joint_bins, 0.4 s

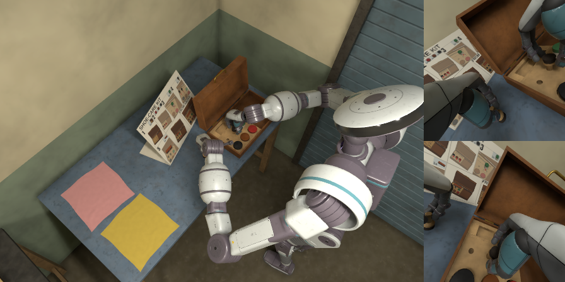R joints 41 41 -53 119 17 -92 73, 579 -149 82, -6 2 -100, 95 -29 -6, 40, tips 21 28 153, 30 88 154, 6 88 154. L joints 41 32 -50 107 28 -68 29, 634 42 58, 0 0 -100, -90 43 0, 3, tips 22 -47 153, 30 -71 154, 5 -68 154. Torso joints 554. Base. Camera 105 748 1608, 30 -43 -85, -83 -56 0

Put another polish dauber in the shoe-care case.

127 129 142 137 144 133 133 85 128 128 128 128 128 128 128 128 128 128 139 145 142 158 133 132 0 128 129 128 128 128 128 127 127 128 127 128 128 128
